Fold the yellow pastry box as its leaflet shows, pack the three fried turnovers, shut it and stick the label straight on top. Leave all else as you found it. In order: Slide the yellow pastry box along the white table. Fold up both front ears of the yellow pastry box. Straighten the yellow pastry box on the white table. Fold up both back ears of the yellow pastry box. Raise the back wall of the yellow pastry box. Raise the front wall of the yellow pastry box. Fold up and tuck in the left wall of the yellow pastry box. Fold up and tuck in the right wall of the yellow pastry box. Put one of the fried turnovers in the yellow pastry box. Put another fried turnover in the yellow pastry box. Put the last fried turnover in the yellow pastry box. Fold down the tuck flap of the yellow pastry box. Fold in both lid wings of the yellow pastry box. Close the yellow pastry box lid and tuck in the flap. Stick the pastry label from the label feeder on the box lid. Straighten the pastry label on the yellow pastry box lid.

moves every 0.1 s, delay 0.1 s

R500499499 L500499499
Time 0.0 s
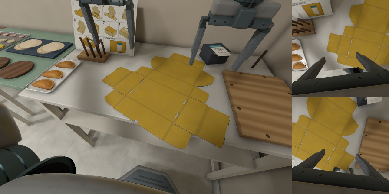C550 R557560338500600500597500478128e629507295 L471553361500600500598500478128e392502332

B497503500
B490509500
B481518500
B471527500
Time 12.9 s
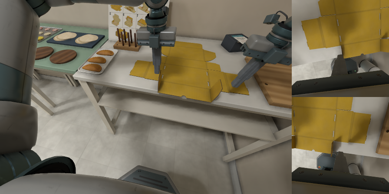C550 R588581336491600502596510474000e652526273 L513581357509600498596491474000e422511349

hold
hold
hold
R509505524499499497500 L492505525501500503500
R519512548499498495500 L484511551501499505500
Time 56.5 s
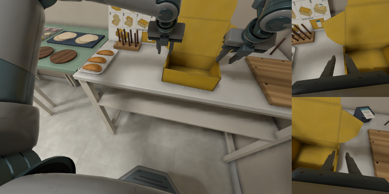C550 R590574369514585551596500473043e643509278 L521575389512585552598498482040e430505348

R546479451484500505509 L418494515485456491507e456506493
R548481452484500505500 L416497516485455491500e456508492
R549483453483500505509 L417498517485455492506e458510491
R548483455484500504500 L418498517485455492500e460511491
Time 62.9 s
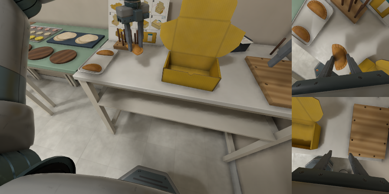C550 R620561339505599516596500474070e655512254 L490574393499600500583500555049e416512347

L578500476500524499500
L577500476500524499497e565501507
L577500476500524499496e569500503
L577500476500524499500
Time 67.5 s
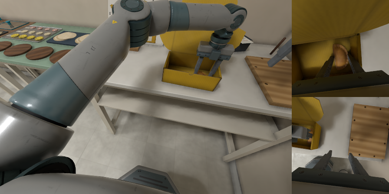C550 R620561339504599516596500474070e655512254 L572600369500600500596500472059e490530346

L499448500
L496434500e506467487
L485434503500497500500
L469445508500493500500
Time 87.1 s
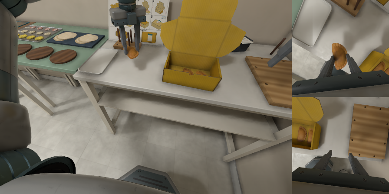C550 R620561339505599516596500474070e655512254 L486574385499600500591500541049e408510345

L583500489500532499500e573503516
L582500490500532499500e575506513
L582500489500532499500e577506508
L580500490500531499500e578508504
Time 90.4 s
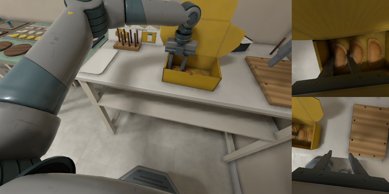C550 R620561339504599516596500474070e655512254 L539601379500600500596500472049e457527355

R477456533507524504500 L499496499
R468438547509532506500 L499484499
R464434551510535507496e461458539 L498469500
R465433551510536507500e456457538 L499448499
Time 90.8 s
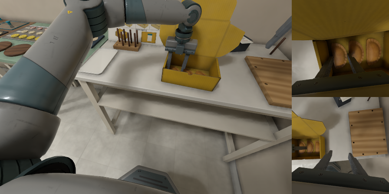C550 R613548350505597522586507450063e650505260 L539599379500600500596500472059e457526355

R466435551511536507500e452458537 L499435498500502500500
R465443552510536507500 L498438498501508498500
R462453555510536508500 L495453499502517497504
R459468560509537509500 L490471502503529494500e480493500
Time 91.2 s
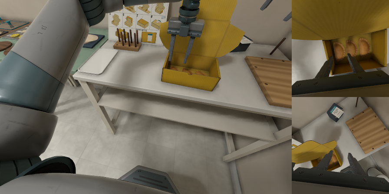C550 R602527367508595530557520421063e634491273 L539579379501600501594499467060e457517352

R456481563508537511500 L486484503504539492507e471502504
R454492565507538512500 L483493502505545491500e462510506
R453498566507538513500 L482498501505548490510e461516507
R454502565507537513500 L482501500505548491500
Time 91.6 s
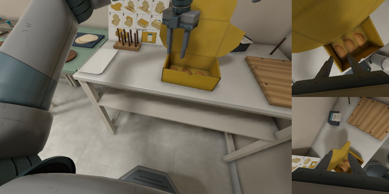C550 R588520388510594533515532406063e615484288 L535574380511599503571494430068e448516353

R457503560507535512500 L482501500505548490503
R469502543505525508500 L483502499505548490500
R483501524503514504500 L483502499505548490503
R494500509502506501500 L484502498505548491500e475523503
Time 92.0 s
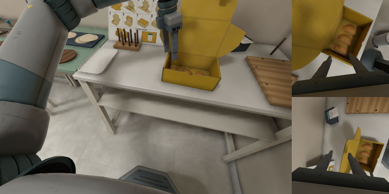C550 R575521407510593535477536410063e592487304 L529575380523597499522494403076e436523354

R500500501 L486501497505545492500e480521502
L490500498504532494500
L494501498502519496500
L497500499
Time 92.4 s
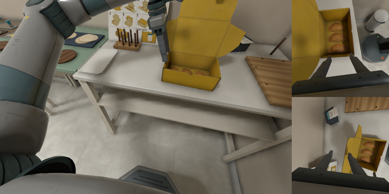C550 R574521408511593536474537411063e588488307 L524575380530595492475499403076e428530355

hold
hold
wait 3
L501499499
R500499497 L501499498
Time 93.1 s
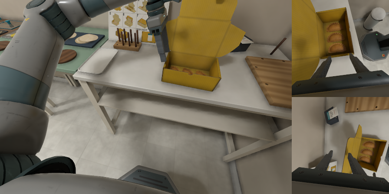C550 R574521408511593536474537411063e588488307 L524576379530595491471500404076e427531355

L501499498
hold
hold
hold
R498512493 L502508498
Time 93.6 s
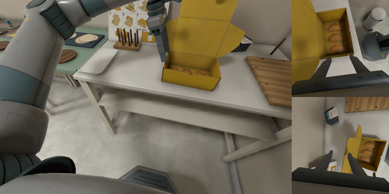C550 R574521408511593536474537411063e589488306 L524576379530595491471500404076e427531355

R496525488 L503516497
R495535483 L503521497
R494536482500500501463 L502518498
R493526479e523500489 L501512498
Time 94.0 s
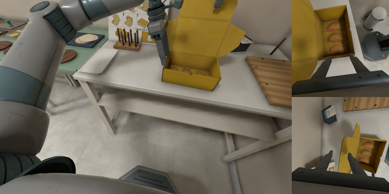C550 R573530405512593536474538411063e595488304 L525580379530595491471500404075e427533356

R493514477500500501460
R493507477499500501473
R494507480500500500500
R496503484510500497500
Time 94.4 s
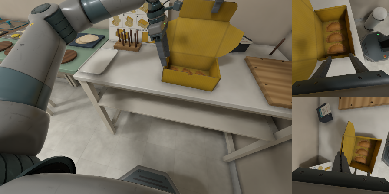C550 R571535398511593536473537411002e602487300 L525581379531595491472500404075e427535357

R497505486519500494500
R497507487526500492500
R498509489530500491500e520484466
R499510491532500490500e510482470
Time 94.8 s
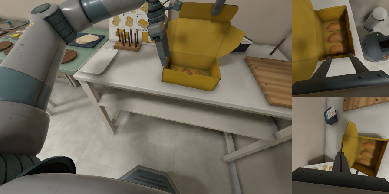C550 R569535394517581556477559422002e610483291 L525581379531595491472500404075e427535357

R499511493533500489500
R500512495533500489500
R500513496533500489500
R501513498534500489500
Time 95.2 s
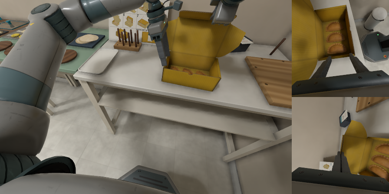C550 R569538391525549584486587454002e614478283 L526581380531595491471500404075e427535357

R501514500535500489500
R500510500527500492500e491528536
R499506500515500496500 L499509499
hold
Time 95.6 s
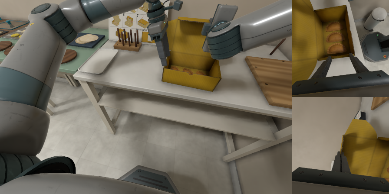C550 R569543391529511595497599490002e612487293 L526581379531595491471500404075e427535356

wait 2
R500500501500500500500
hold
R500500501499500500530
R500498501494500501500
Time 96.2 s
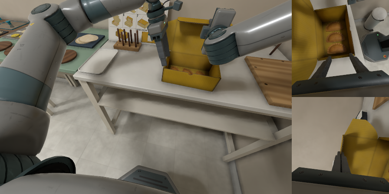C550 R569543391529509595497600492002e611488295 L525581380531595491471500404075e427535357

R502495499488500503524
R506489492480500506500e520488471
R510485483474500508509e525484460 L497503500
R511481476471500509500 L493484502502500501500
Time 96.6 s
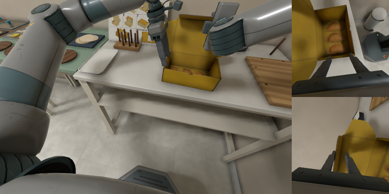C550 R569542390529520594495598480041e614485290 L526581379531595491471500404075e427535357

R512477472469500510503e519481456 L487464506505500501492
R516470467468500511500e525495464 L480445512508500499500
R521464462466500512500e531511477 L474438515511500497493e481467489
R529471468467498513500e531521489 L471438519512500496500e477469488
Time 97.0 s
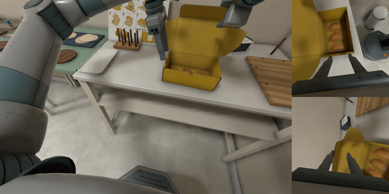C550 R574534382526554580485584448053e621479275 L522572381531595495471504404067e425530355

R534485479470495514503 L472438522514500496500
R538503496475494516500 L478445528512500497500
R541517510480494517500 L487455533510500498500
R542526519483494518500 L500469539
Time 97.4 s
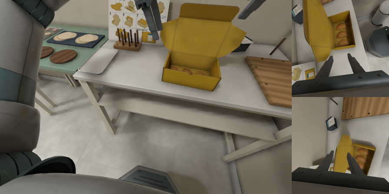C550 R585528375512581557476558422056e631486272 L513552389535593509472519406060e417520351

R544530524485494517500 L512480545503500500497
R543530524486494517500 L519489548
R541528522487494516503 L522494547501499501500e554492505
R530521516490496512500 L517497535
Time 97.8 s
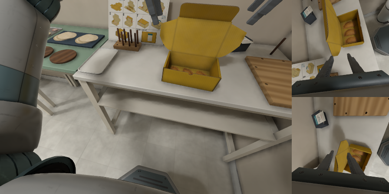C550 R599537382491591540472536411056e636499279 L515543403536593512472523407057e426516351

R517511509494497507500 L510498521
R506504503
hold
hold
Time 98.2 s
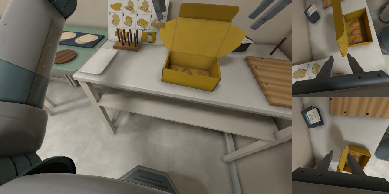C550 R607543386478593530473524407059e635505285 L519543412535593513472523407057e437514352

L500499500501500500500
L500500500
hold
hold
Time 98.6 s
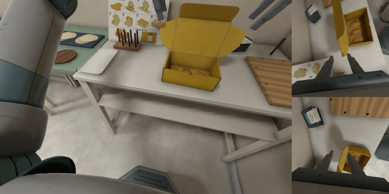C550 R607543386479593530473524407059e635505285 L519543413535593514472524407057e437514352

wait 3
R498498500 L498499499
hold
hold
R498499499
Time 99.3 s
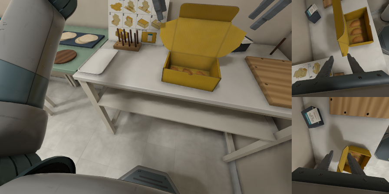C550 R607543387479593530473524407059e635505285 L519543413535593514472524407057e437514352

hold
hold
R495514499497500501495 L503514496497500501497
R491528499495501502485 L508528494494500502487
R488535497493501502500 L509536491493500502500
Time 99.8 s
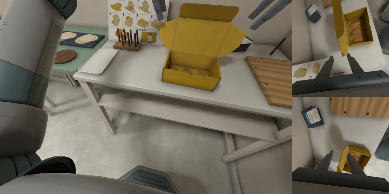C550 R607543387479593530473524407055e635505286 L519543413535593513472524407054e437515352

R488531494493501502472 L507531489493500502472
R489518489488502504500 L502519485488499503500
R490506484484504506483e483501519 L497506483484496504483
R492500483485510506500 L496501482484490504500
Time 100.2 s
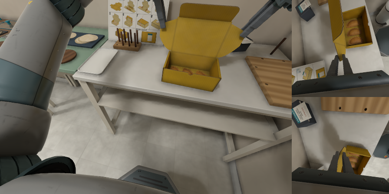C550 R603554385476595521471514405016e635509288 L522554409532595504472514405016e440520354

R492500483489516504500 L496501482489484503500e502497499
R490500480496524502500 L497501478496476501500
R487501477502530500500 L497502474502470499500
R484502475506534499500e521484459 L497502470505466498500e454492494
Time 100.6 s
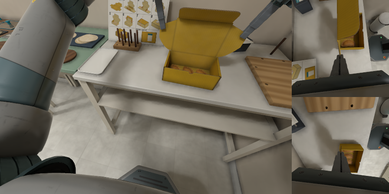C550 R601554380474596513455500411002e634507288 L521554404529596496488500401002e441519353

R483502478506535499500e514481463 L500503472505465497500e463488492
R483502482504534501500e506481472 L503503475503466497500e476486492
R483502485503533502500e500482481 L505502479501467496500e488487493
R483502487503532502500 L506502481501468496500e495487494
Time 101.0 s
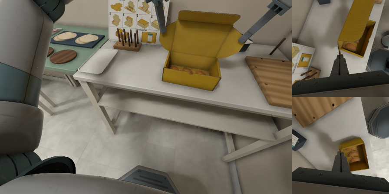C550 R597555373483594528424506435002e640501276 L520555396530594515528506404002e427515352

R482502489504532502500 L507503481501468496500e500487495
R482502490504532503500 L509503482502468495500e505486495
R481503491505532503500 L510503483502468495500
R481503492505533503500 L510503483502468494500
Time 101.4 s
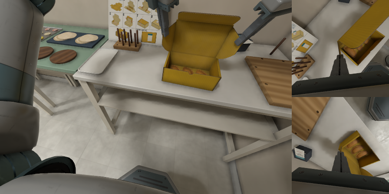C550 R592555369494593537405506469002e639494270 L523555390526592528562507422002e425510349

R479503493506536504500 L513504483503464493500
R477504494508540505500 L515505482504460491500
R478507496511539505500e465469510 L515507485507461490500e529483495
R486513501518527501500e473477507 L511513493514473488500
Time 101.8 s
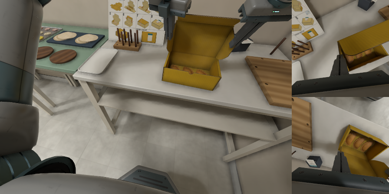C550 R586557367507589544401503510002e632486270 L527557385518589541589504454002e431504347

R494518505524514497500 L506519501522487488500
R500524509528505493500 L504524509527496489500
R503527512529501492500e511527523 L504526513529499490500
R504528514529500491500e521550536 L504528516530499490500
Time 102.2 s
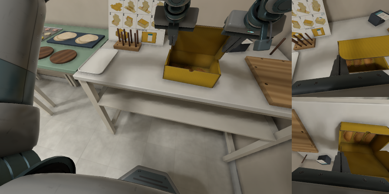C550 R583562369521576562406499533002e626481272 L530562385517576563597499475002e434503347

R504530515530500491500e525571546 L504530515531500490500
R504531514531501491500e518576550 L504531513532500490500
R502525510526501494500e509562541 L503525508526500491500
hold
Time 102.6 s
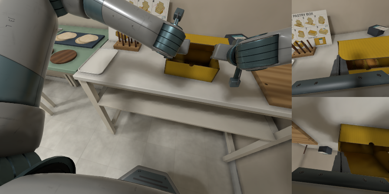C550 R584572374527547584405498532002e633499285 L532573390524547585597497475002e438513352

R498504500507500499500 L500504500
hold
hold
hold
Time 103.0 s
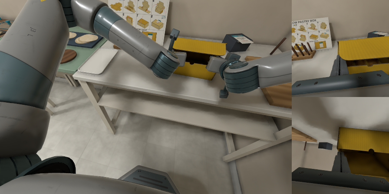C550 R584576375528534590405496532002e633508290 L532576391525534590597496474002e441519354

hold
R500497501499500500500 L499498500499500501500
R502489504491499501500e508494486 L499489504492501504500
R504480507482498502512e511482474 L499480508484502508512
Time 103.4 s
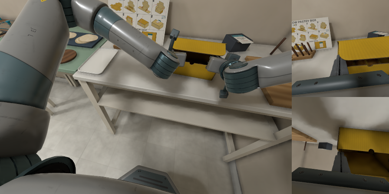C550 R584576375528535589405496532002e633508290 L532576391525535590597496474002e441519354

R505474506478497503500 L499474508480504509500
R502473502479496503508 L499473503481505509508
R499468492482495503500 L495469494483505508500
R496461482483494501514e498467468 L492463484486506508512e483467483
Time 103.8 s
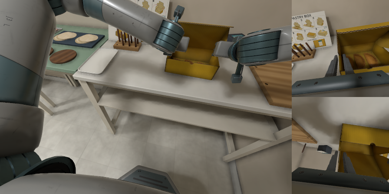C550 R586569377525554580404501529022e636501281 L532570394524554581596501471022e435509350

R495451468483491498500e499463460 L486461475488511509500e475468481
R493443459482486494519e498463456 L482465471489518512514e467472480
R493443461480482490500 L480482480488526515500e463485485
R493447469477478486500e492478479 L481499492487532517500e465501493
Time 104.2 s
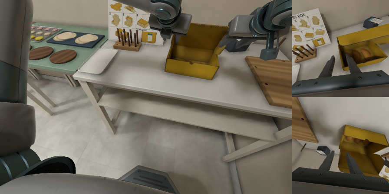C550 R585555369519569570402507519055e636489268 L528558387525568569591506460048e427498343

R491455482475475485511e490489501 L483512503486536518513
R487465497476471486500e486496519 L486518508485538518500
R483473510477469488509 L489519509486538518505e496536518
R477481527478464490500 L495519510488540515500e506543522
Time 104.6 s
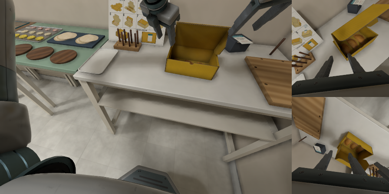C550 R583539362514583554404524488066e633484265 L523560387532583545567514427061e417500343

R472488543478460491509 L500521514490541511505
R469495552478458492500 L506521517492540507500
R470498553480460492500 L509520519494537505500
R473499548483464493508 L511517517495534504505
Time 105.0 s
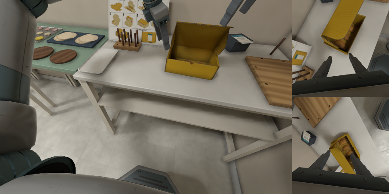C550 R575534374504594535422525443084e621485282 L522566391533593518526509404071e420513349

R478499539486470494500 L510514514496528503500
R483499531489475496500 L509511511497523502500
R486499527490479496500 L507509509497520502500
R487498526491480496500 L506509509497518502500
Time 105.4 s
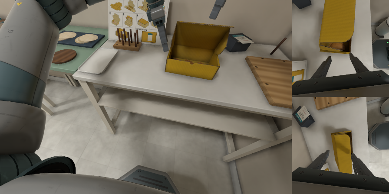C550 R567533388501599517451515414092e602490302 L526572396533594500491504400076e431522353

R489499521493484497500 L505508508498515502500e529508504
R492500513495489498500 L504505506499510501500
R496499505498494498500 L502502502
R499499500 L501499499500502501500
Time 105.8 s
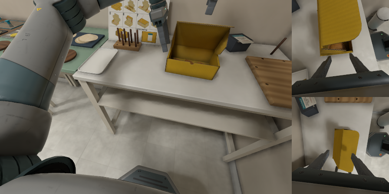C550 R563533396501600507469507405092e583495313 L527575399530595491473500404076e439525355

hold
hold
R500500499500500500500
hold
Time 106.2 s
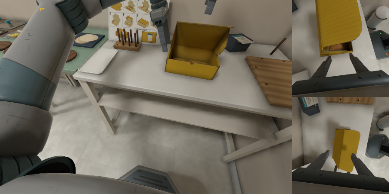C550 R562533397502600507471507404092e581496314 L528575400530595491471500404076e440525355

R500499498
hold
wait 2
R501500498 L501499499
hold
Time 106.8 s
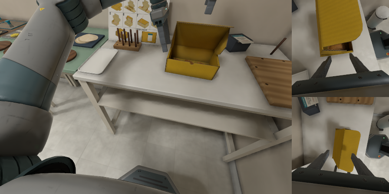C550 R562533397502600507471507404092e580496314 L528575400529595491471500404076e441525355

R502500497
R501499497
hold
R500499498
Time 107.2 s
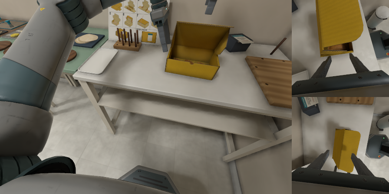C550 R563533397502600507471507404092e581496314 L528575400529595491471500404076e441525355

hold
R500501498500500500503 L501501498
R500509497497500501500 L505508498
R499518497494499502500 L509516497500499500500
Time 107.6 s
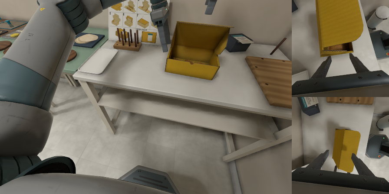C550 R563534397502600507471507404095e581496314 L528575400530595491471500404076e441525355

R499525497491499503500 L509521497
R498527496490499503500 L506520498
R497530492491500502500 L502513498
R496533486493500502500
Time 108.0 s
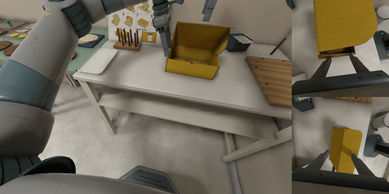C550 R562542396499600497472496404095e577501318 L531581399530595491472500404075e442528356

R498536486495500501500 L500507498500500500500
R499537490496500501479
R499534492499500500500
R498531492503500499483
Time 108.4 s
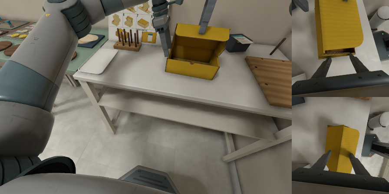C550 R561553393498600490472490404074e584506319 L531581400531595491472500404075e441529357

R498529490506500499500e536500488
R498529489509500498497
R498527489513500496500
R498525489518500495500
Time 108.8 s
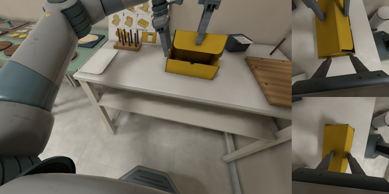C550 R561563390500600497472497404060e595506316 L531581400531595491472500404075e441529357

R498523491519500495500
R498522491519499495500
R499520493516499495500
R498519493513499496521
